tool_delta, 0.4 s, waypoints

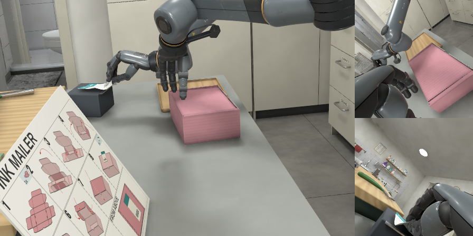R -232 431 1553, -71 68 17, -66 -73 17, 0, tips 16 42 122, 24 51 124, 6 51 124, -13 46 120. L -20 382 1237, 1 100 -1, 17 -1 -99, 50, tips 16 -13 124, 27 -80 124, 6 -80 125, -16 -81 121. Base. Camera 1321, -2 35 94, 100 7 0

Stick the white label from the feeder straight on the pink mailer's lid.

R501532451487501499500t504518493i499487494m500494497r500500499 L501500499500500500501t500500500i500500500m500500500r500500501 B500500500
